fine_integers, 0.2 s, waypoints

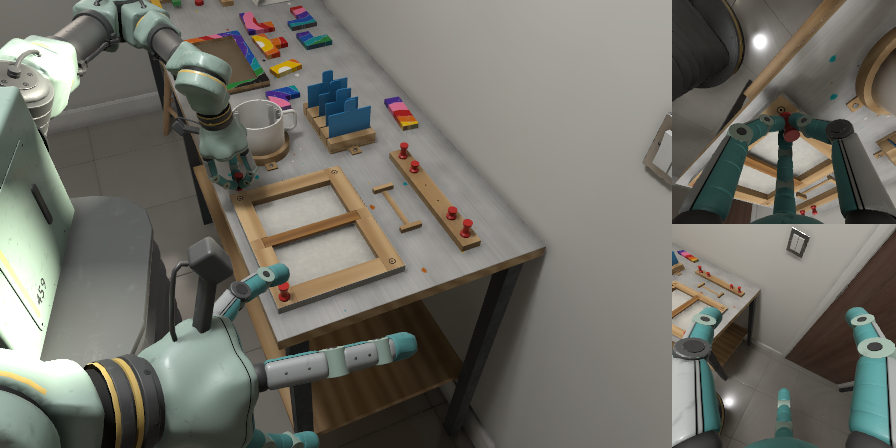R 405 -253 396, 79 39 -48, 36 -92 -16, 142, tips 0 -82 147, 71 41 147, -71 41 147. L 319 349 63, 10 4 -99, 1 100 5, 7, tips 0 15 146, 6 -4 146, -11 -5 146. Base. Camera 377 -488 790, 11 69 -72, 99 -16 1
40513,-25309,39571,-24290,-3340,-13861,14210,0,-8182,14668,7069,4080,14674,-7069,4079,14674,31866,34936,6346,190,30369,685,699,0,1516,14626,594,-375,14609,-1142,-455,14613,0,0,0

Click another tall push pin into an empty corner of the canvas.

40508,-25332,39569,-24284,-3339,-13873,14210,0,-8180,14669,7068,4079,14675,-7068,4079,14675,31869,34938,6355,304,30301,829,0,-100,113,13918,119,224,14189,-104,673,13866,33,-26,-7
